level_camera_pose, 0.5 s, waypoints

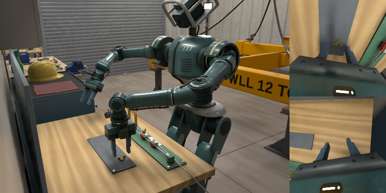R -324 424 1251, -42 79 -45, -73 0 68, 54. L -105 510 875, 0 100 1, 90 0 43, 48. Base. Camera 558, -1 31 95, 100 2 0
R419606563458579455427500568054 L474628469500600501590500543048 B500500500

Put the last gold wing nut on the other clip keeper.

L474634469500600501587500549048
